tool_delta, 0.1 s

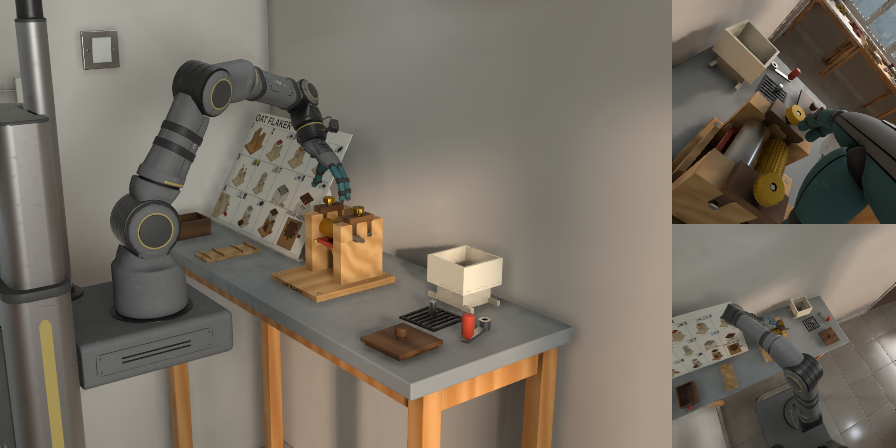R -16 442 1732, 0 100 0, 48 0 -88, 81, tips 13 -29 92, 17 107 92, 3 107 94. Base. Camera 610, 0 28 96, 100 1 0

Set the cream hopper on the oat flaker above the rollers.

R509519470500502499500t500503502i500496503m500497502 B500500500
